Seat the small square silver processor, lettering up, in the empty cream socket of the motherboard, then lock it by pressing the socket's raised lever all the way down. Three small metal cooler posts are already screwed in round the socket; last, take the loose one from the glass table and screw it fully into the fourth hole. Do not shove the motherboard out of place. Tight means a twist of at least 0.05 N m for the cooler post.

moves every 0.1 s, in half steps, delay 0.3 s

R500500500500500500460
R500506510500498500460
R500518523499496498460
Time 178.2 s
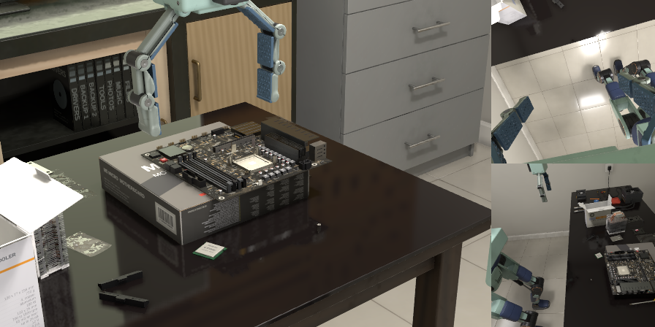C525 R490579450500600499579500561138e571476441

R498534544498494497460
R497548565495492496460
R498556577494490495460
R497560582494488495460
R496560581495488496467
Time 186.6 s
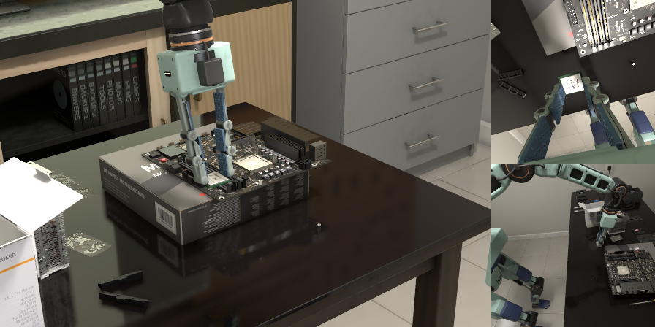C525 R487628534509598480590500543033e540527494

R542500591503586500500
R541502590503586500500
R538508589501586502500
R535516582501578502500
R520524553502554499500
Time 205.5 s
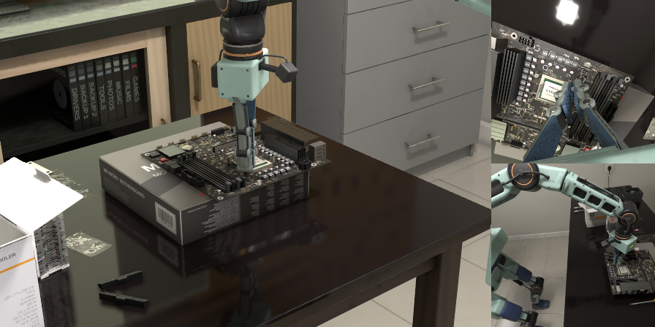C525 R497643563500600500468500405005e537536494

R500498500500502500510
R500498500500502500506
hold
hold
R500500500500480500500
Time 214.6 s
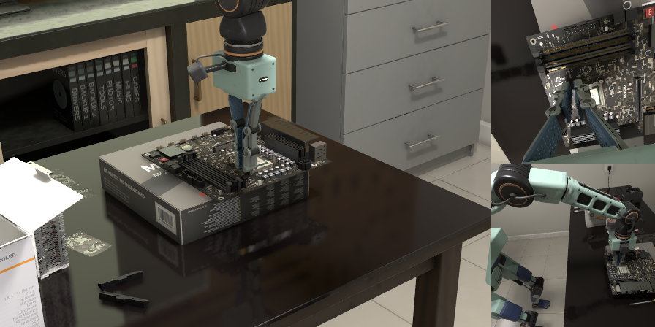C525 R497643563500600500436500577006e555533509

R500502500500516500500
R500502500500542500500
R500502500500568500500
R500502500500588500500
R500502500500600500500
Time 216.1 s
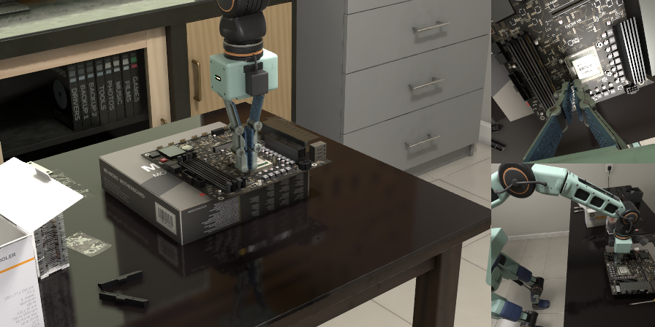C525 R497643563500600500595500532005e546532502

R500500500503602500500
R500500500500602500500
R500500500500602500500
R500500500501594502500
R500500500501580502500
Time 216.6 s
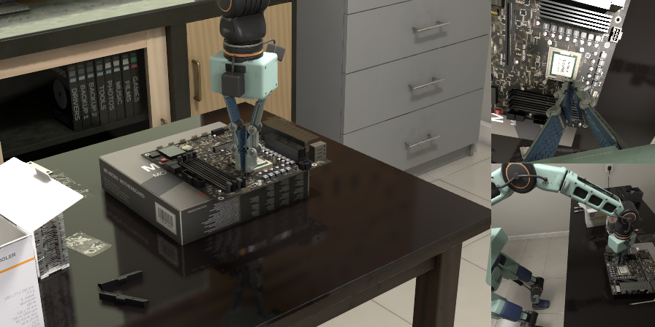C525 R497643563500600500586500449005e542533499

R500500500500556500500
hold
R500500500500506500500
hold
hold
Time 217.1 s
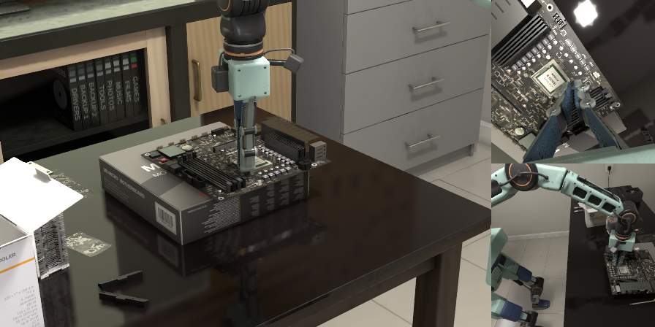C525 R497643563500600500523500403006e539534496

R500500500500500500510
R500500500500500500506
hold
hold
R500496500500500500510
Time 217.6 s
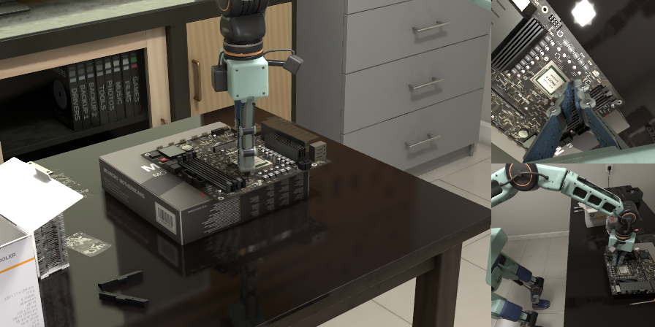C525 R497643563500600500522500402008e539534496

R500488500
R502486499
hold
R500500500
hold
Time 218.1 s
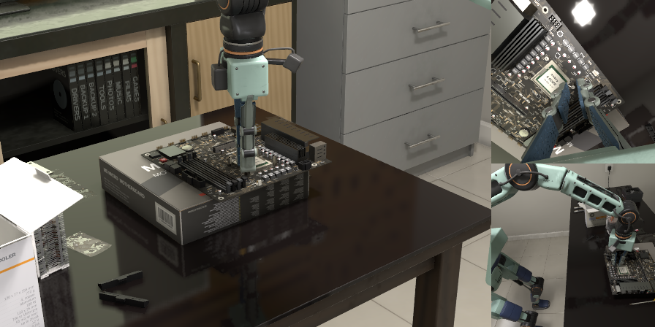C525 R497642563500600500522500402021e539534496

hold
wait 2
R502482499
R502460496500500500540
R510430487500500500540
R519412475500500500540
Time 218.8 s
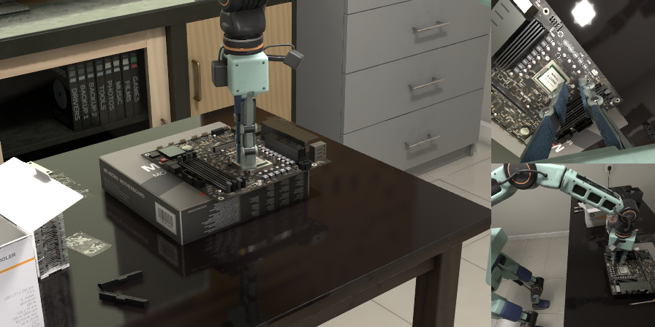C525 R497641563500600500522500402022e539533495

R531410461500500500540
R538422454499500498540
R532444460499500498529
R525464473
R512484486
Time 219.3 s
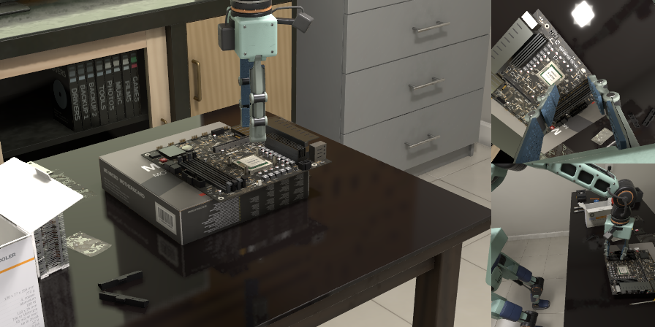C525 R501622558500600500522500402062e542516488

hold
hold
hold
hold
hold
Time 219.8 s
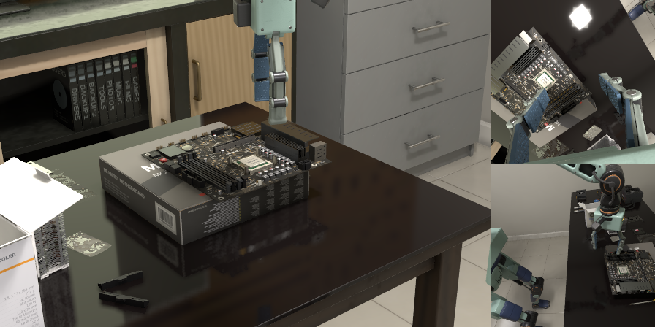C525 R507613552500600500522500402090e546506482

R500500500
hold
hold
hold
hold
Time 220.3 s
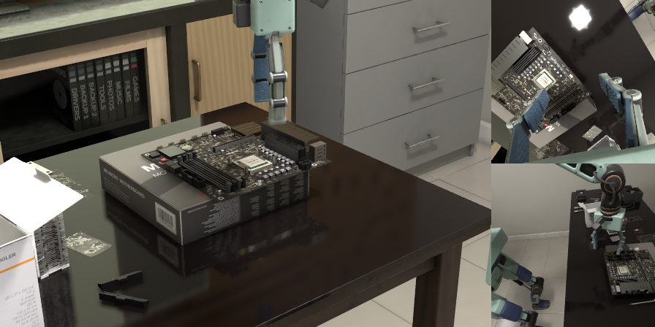C525 R507614552500600500522500402090e546506482

hold
hold
hold
hold
hold
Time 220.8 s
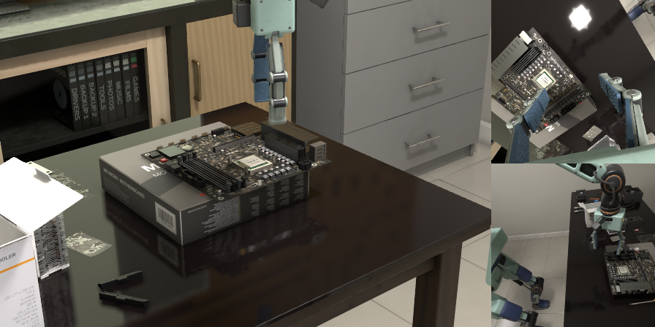C525 R507613552500600500522500402090e546506482

done
